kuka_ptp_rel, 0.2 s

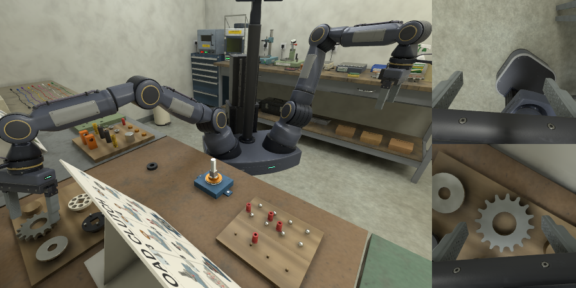R joints 44 42 -17 36 11 73 -40, 469 -708 60, 29 -8 -95, -28 -96 0, 100. L joints 2 -14 -15 92 -23 94 8, 272 419 222, 0 0 -100, 48 -88 0, 110. Torso joints 421. Base. Camera 893 -303 464, -86 13 -49, 15 99 -1

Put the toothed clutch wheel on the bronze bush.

R: PTP_REL {A1 0.25, A2 0.28, A3 0.24, A4 2.09, A5 0.36, A6 -2.64, A7 -0.09}
